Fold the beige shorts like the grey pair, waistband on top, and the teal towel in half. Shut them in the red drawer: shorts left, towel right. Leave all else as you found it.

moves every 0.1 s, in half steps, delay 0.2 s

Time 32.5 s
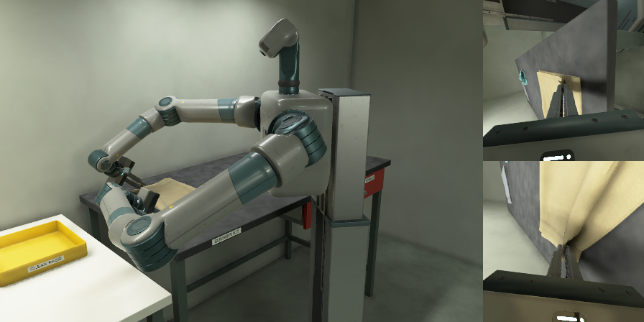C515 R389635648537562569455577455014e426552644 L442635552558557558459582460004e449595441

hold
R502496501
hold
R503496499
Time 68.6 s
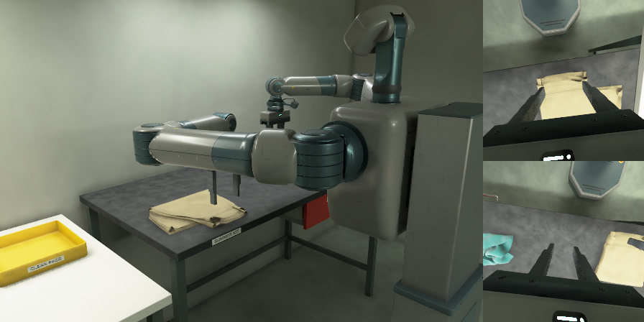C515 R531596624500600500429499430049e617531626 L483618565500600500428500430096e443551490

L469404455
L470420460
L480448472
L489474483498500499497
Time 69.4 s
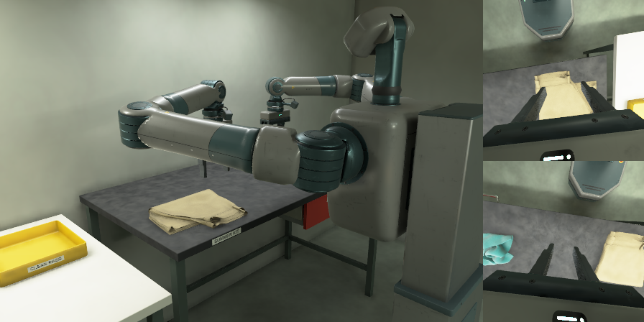C515 R531596624500600500429499430049e617531626 L476593556500600500428500430089e439538480

hold
hold
B500498500
B502493500
B504486501
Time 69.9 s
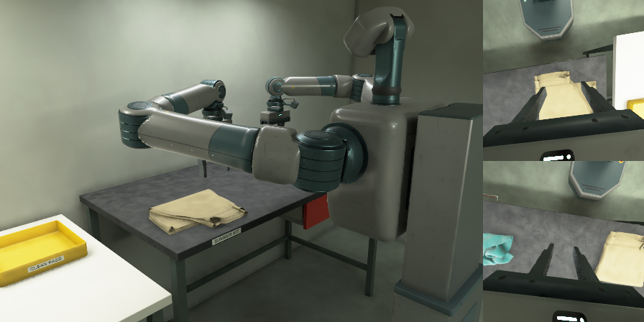C515 R531596624500600500429499430049e617531626 L476593556500600500428500430089e439537480

B506478501
B508470501
R506500502500500500500 B510462501
B511456501
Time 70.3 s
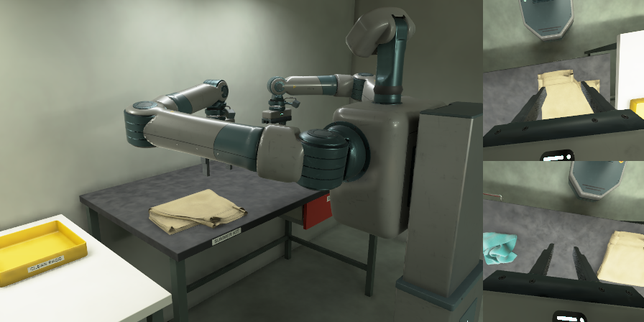C515 R534595629500600500429500430049e619531630 L479593561500600500428500430089e441538484

L504498501 B512450501
B514445501
B516440502
B517436502
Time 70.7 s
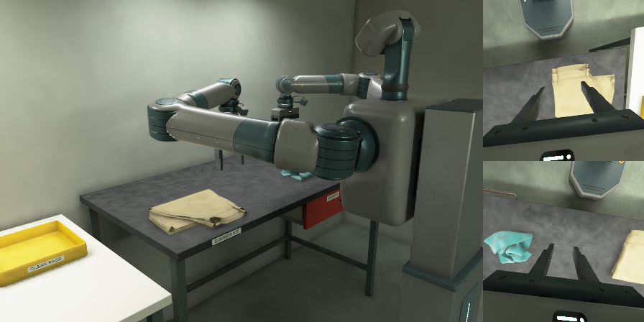C515 R543596644500600500429500429049e629531646 L488593575500600500429500430089e451538500

B517433502
B517431502
B518429502
B518428502
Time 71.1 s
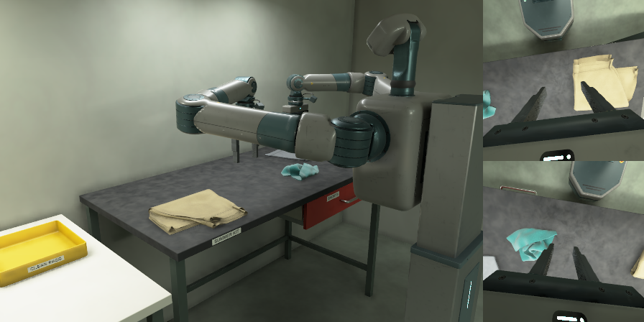C515 R559596670500600500430500429049e642531669 L504593601500600500429500429089e466538522

B518429502
B518430502
B518432501
B517435501
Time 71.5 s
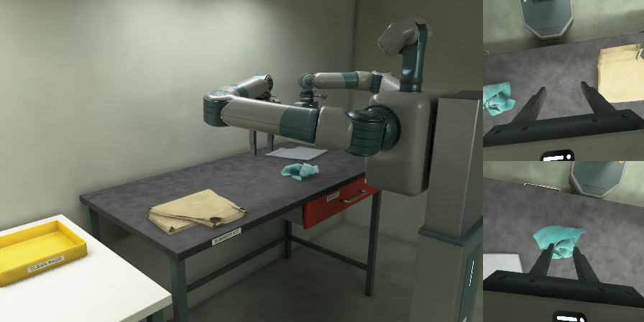C515 R574596696500600500430500429049e658531696 L520593627500600499430500429089e482538547

B516439502
B515443502
B513448501
B511454501
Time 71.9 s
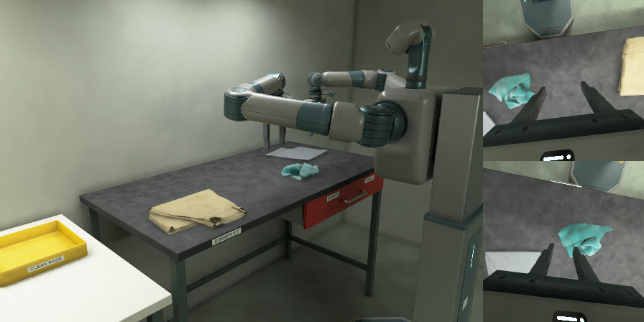C515 R587596717500600500430500428049e672531720 L533593648500600499430499429089e497538571

B510461501
B509468501
B507475501
B504482501
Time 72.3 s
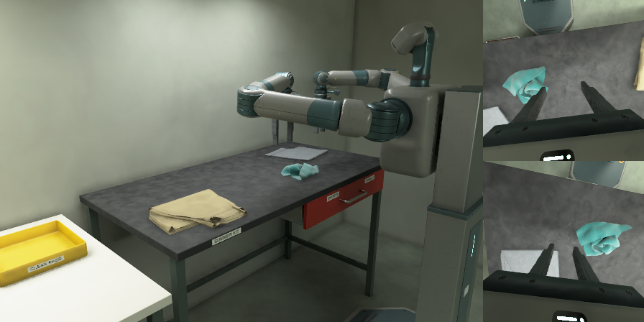C515 R598596736500600500431500428049e682531738 L544593666500600499430499429089e508538588

B502490500
hold
hold
hold
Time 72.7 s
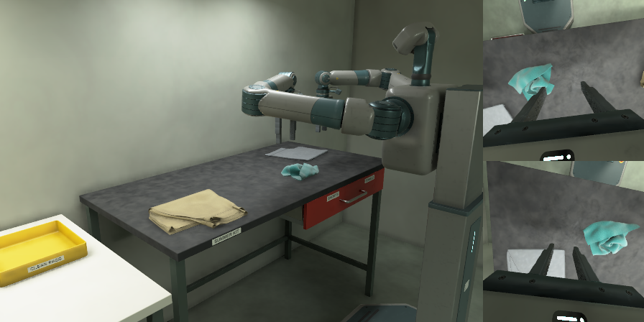C515 R601596742500600500431500428049e686531745 L547593672500600499430499428089e512538595

hold
hold
hold
hold
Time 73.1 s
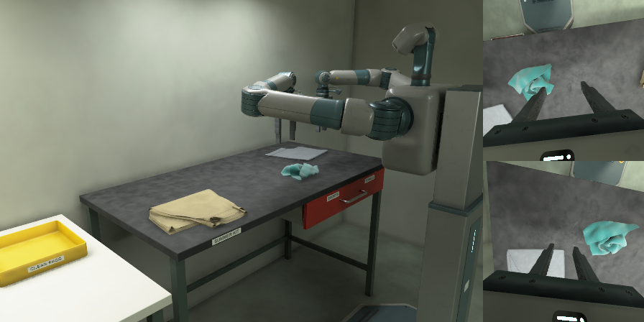C515 R601596741500600500431500428049e686531745 L547593671500600500430500428089e512538595

hold
R492502497500498500500 L499504502500492500497
R484508498500496500503 L499510508500484500500
R475516498500494500500 L501518515500476500497
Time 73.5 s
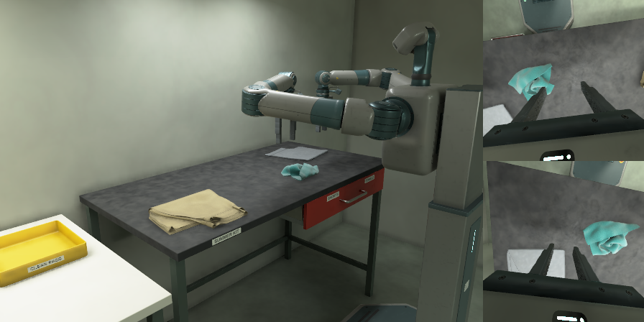C515 R601596741500600500431500428049e686531745 L547593671500600500430500428087e512538595

R471520498500492500500 L501522520500470500492
R467524497500490500500 L503528522500464500500
R463526495502490501500 L502532524502460501494
R462530495502490501500 L501538526502458501500
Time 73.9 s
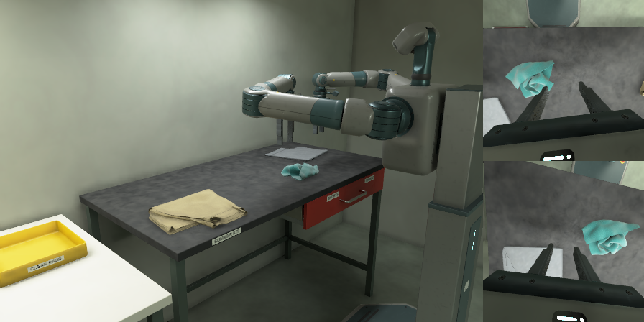C515 R597599741500600499433500425052e683532745 L547596674500600499441499419078e513539597

R458532493502488501503 L501542528502456501493
R458532493500488500500 L503544529500454500500
R456534493500488500500 L504548531500452500495
R458536492500488500500 L504550531500452500500
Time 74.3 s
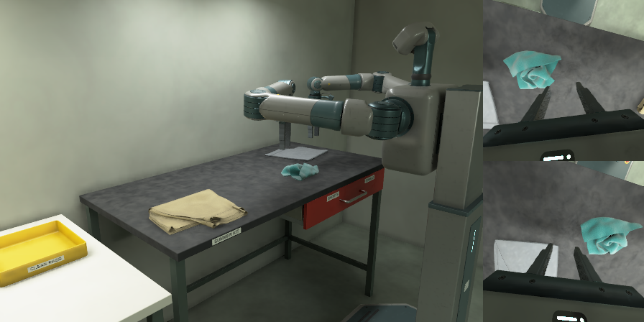C515 R590604741500600500438500421055e677534744 L547603679500600500462500407065e514542600

R461536490502486501500 L504552529502452501496
R464534489502486501500 L504552529502454501500e513526528
R466532488502488501500 L505552527502456501497
R467530490499488502500 L506550525502460501500
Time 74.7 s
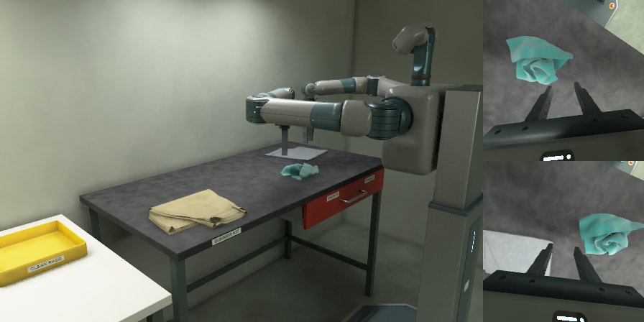C515 R584609740500600500443500418055e669538743 L548610684500600499486499401056e516547605

R472530490499490502500 L506548524502464501497
R476526491500490500500 L503544520500468500500
R480520491502492501500 L505538517500474500500
R486512491 L502524511
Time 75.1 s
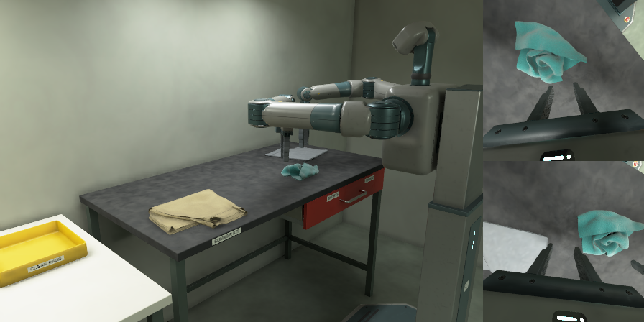C515 R578615739500600500449500414055e664541742 L548619688500600500510500400050e518551609

L503512503502492501500
hold
hold
R501498498
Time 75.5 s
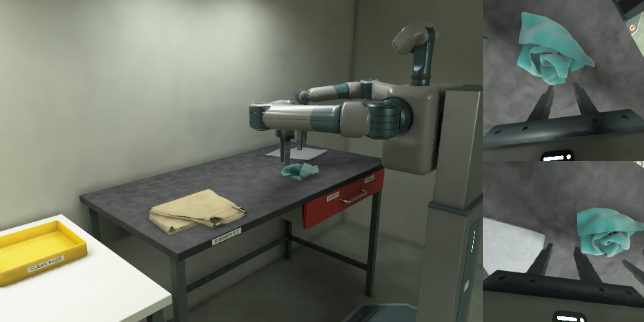C515 R576618738500600500452500412055e661543741 L549624691500600500521500402050e519554611

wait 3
R503498499
hold
hold
R503498497500504500500 L502496494500506500500
R503498497500506500500 L501494492500514500500
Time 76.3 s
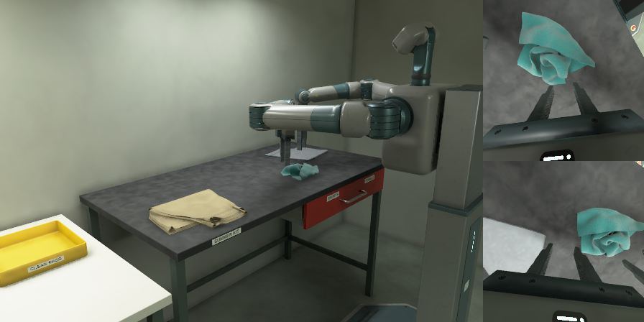C515 R576618738500600500452500412055e661543741 L549624691500600500522500402050e519554611

R504498495500510500500 L502492488500520500500
R505498493500510500500 L503490486500524500500
R505498493500512500500 L504490484500526500500
R505498493500512500500 L505490485500528500500
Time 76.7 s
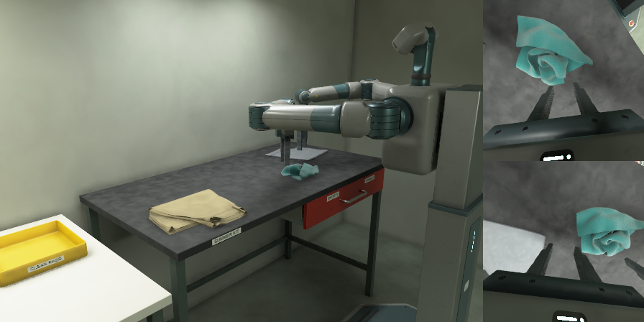C515 R576618738500600500449500414055e661543741 L549624690500600500514500401050e519554610

R505498493500514500500 L505492485500530500500
R505498491500516500500 L505492485500532500500
R507498492500516500500 L506490483500534500500
R506498489500518500500 L506490483500536500500e496490494
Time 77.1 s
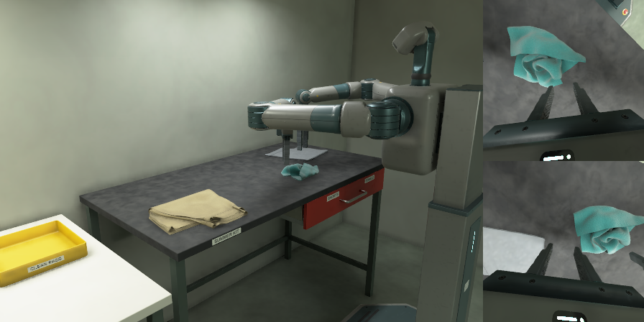C515 R577618737500600500443500418055e662543741 L550622688500600500498500400050e518553609

R506498489500518500500e496498499 L507490481500538500500
R506500489500518500497e496498499 L507490481500540500500
R506498489500520500500e498496499 L507490481500542500500
R507500487500520500500e498500499 L509492482500544500500
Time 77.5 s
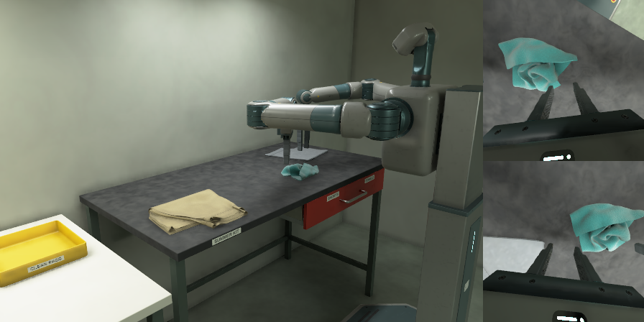C515 R577618736500600500435500424054e662543741 L550621685500600500477500403050e517552607

R505500487500520500500e496500499 L510494483500544500500
R505500487500520500500 L510492483500544500500
R505500487500522500500 L510494483500546500500
R505500487500522500500 L510494483500546500500
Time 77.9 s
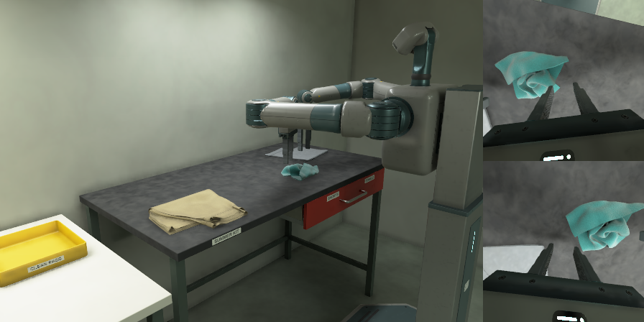C515 R578619734500600500427500432052e663542742 L552620683500600500454500411050e516550605

R505500487500522500500 L512494483500548500500
R505500487500522500497 L514496484500548500500
R505502487500522500497 L514496484500548500500
R505502487500524500500 L514498484500548500500
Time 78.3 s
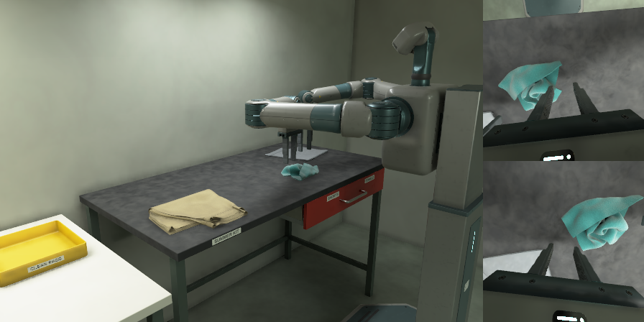C515 R579619732500600500419500442052e663541742 L553619680500600500432500427050e515550604

R504502484500524500500 L514498486500548500500
R504502484500522500500 L514500486500548500500
R504502484500522500500 L515502486500548500500
R502502484500522500500 L515502486500548500500
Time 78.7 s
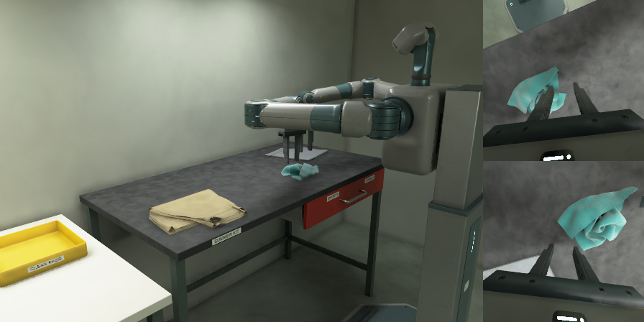C515 R579620730500600500411500454049e663542742 L556619678500600500414500449050e515551603

R502504484500522500500 L517502489500546500500
R500504483500522500500 L517502489500546500500
R500504483500522500500 L518504492500544500500
R500504483500520500497 L518504492499544502500
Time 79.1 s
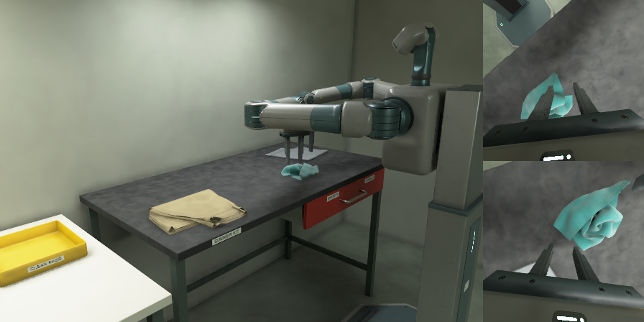C515 R579620728500600500406500465049e663542742 L558620676500600500403501474050e515551603

R500504483500520500500 L518504492499544502500
R500506483499520502500 L518504492500542500500
R500506483499518502500 L517506493500540500500
R499506485500518500500 L517506493500538500500e502502505
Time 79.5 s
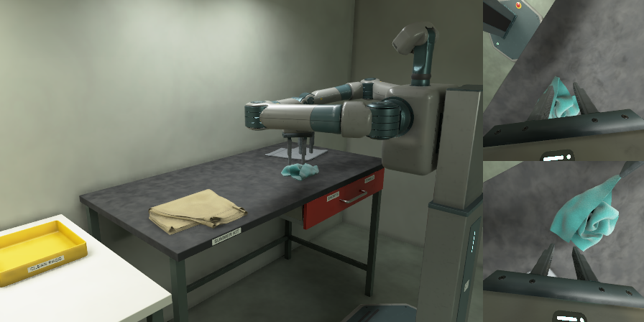C515 R579621725500600500403500477046e662542741 L561621675500600500400500499050e515552603

R497504484500516500500 L517506495500536500500e504500508
R497504484500516500500 L515506495500534500500
R499504485500516500500 L515506495500532500500
R499504485500516500500 L515506495500532500500
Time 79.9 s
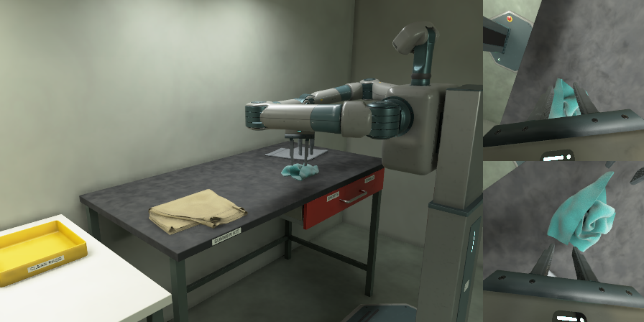C515 R579622723500600500401500487046e661543741 L563622674500600500402500521050e515552604

R498504487500514500500 L515506495500530500500
R498504487500512500500 L514506497500528500500
R498504489500510500500 L511504498500524500500
R498502489500510500500 L511504498500520500500
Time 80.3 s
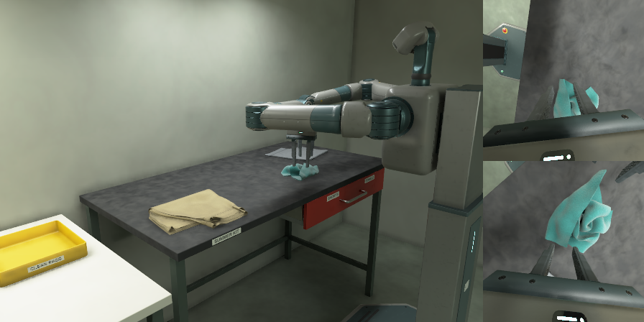C515 R578624721500600500400500495046e660543741 L565623674500600500408500539050e516553605

L508502496500514500500
hold
hold
hold
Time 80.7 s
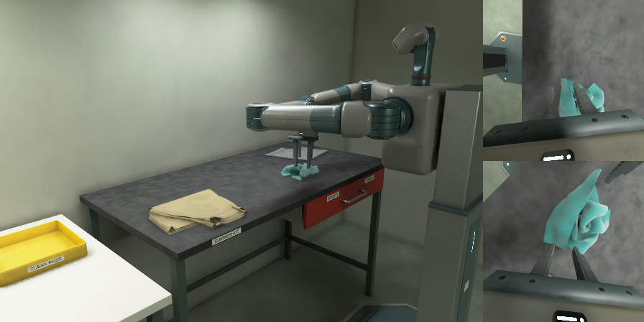C515 R578624720500600500400500500046e659544741 L567624674500600500412500548050e516554606

R501508496501500503500 L502508501
R501520496501500504500 L502518501
R503534497500500506500 L502530501
R503540497500500506500e508522503 L502536501
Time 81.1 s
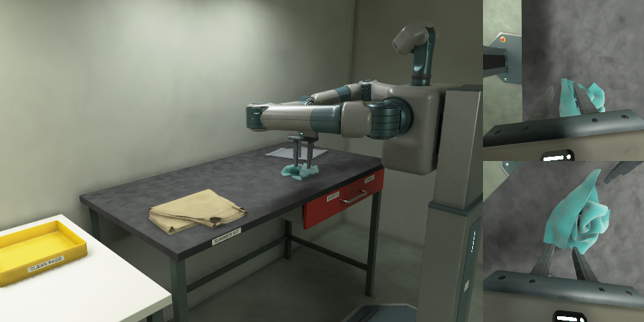C515 R578624719500600500400500500046e659544741 L567624673500600500413500549050e516554606

R501544496499500508500 L504542501e503526503
R501544496501500509500 L504542501e503522503
R501538496 L504536501
R502536494500500506500 L504532501
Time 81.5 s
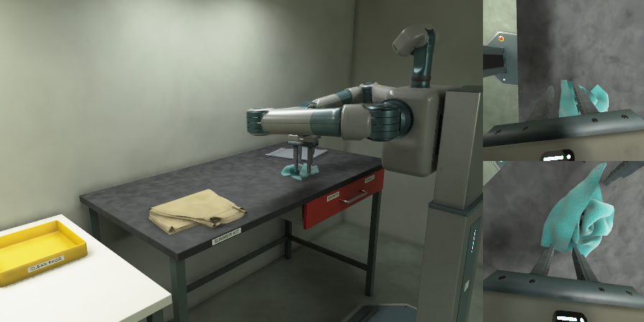C515 R578632719496600500400496501046e661547741 L567631674500600500413500549050e517558606

L503520499
R501508498
L501502498
hold
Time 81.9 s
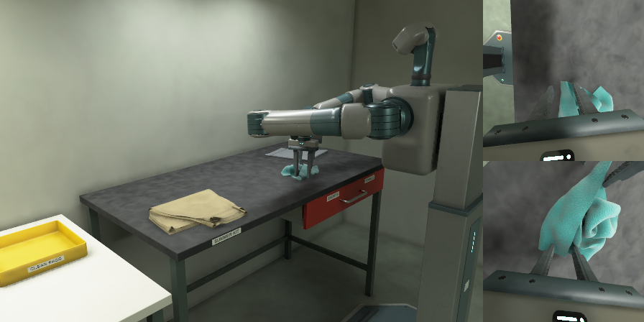C515 R578637719493600500400493501046e662550742 L568636674500600500413500549050e517560607

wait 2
R503500499502500501495 L501498498500500500495
R505502498502500501490 L501498496500500500490
R507502498500500500492 L503498497
R507500498500500500496 L503498497500500500495
